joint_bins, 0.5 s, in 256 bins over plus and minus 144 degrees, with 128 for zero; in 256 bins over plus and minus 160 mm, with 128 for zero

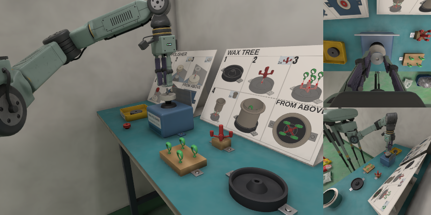R joints -51 109 74 94 69 104 143, 720 6 185, -1 0 -100, -19 -98 0, 34. Torso joints 592. Camera 267 -550 305, 58 76 -29, 77 -62 -10

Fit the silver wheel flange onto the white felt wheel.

128 128 128 128 128 128 128 54 128
